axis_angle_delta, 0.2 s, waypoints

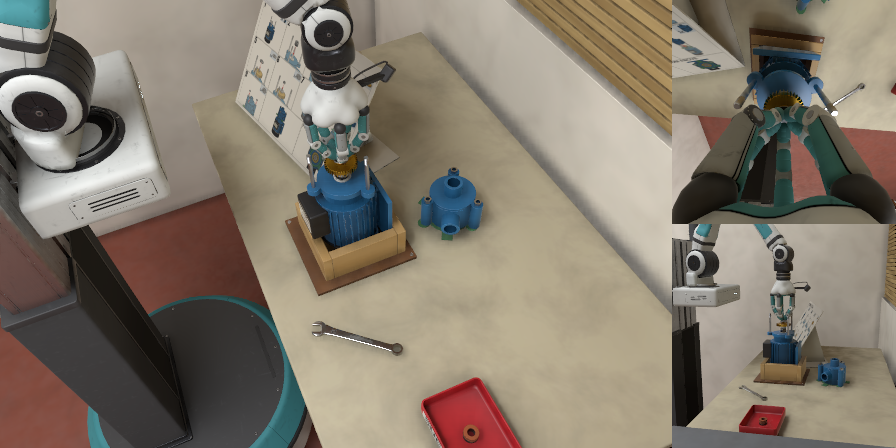R 449 -93 260, 0 0 -100, -74 -67 0, 7, tips 0 -11 147, 11 -4 147, 8 10 147, -7 9 147, -11 -4 147. Base. Camera 230 -786 973, 17 60 -78, 93 -37 -8

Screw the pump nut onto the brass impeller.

position: -0.1 0.1 -0.3; rotation: 0.00 0.00 -1.00 26.5; gripper: 0.0; thumb: 0.0 0.3 -0.1; index: -0.3 0.1 -0.1; middle: -0.4 -0.4 -0.3; ring: 0.2 -0.5 -0.2; little: 0.2 0.1 -0.1
base: 0.0 0.0 0.0
